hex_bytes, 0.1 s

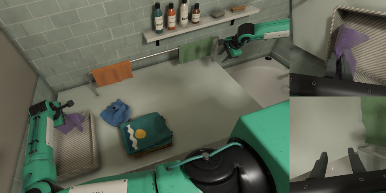R 382 635 829, -21 90 38, -21 -43 88, 44. L -503 657 497, -15 87 47, 25 50 -83, 7. Base. Camera 820, -10 74 67, 99 13 0

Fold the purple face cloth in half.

80080080080080080098D7F582C81B8467FB7FFF4B800800800
